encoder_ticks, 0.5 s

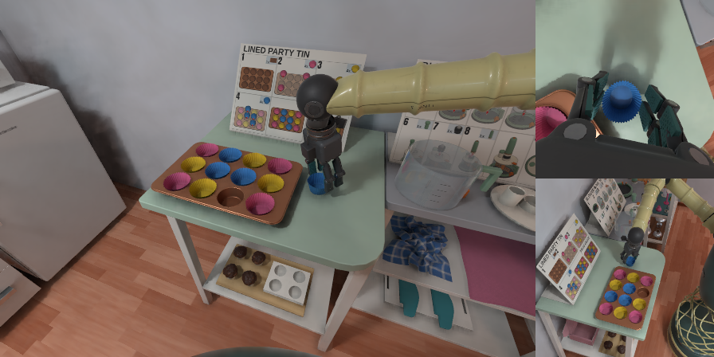R joints 119 31 70 117 100 87 -45, 640 -58 847, 14 -21 -97, -82 -57 0, 62. Torso joints 409. Head 9 41. Camera 133 13 1265, 74 12 -66, 16 -99 0
3404,2406,2849,3376,3190,3035,1536,62,409,2154,2518

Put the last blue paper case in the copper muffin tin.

3441,2373,2880,3355,3248,3061,1543,61,408,2154,2518
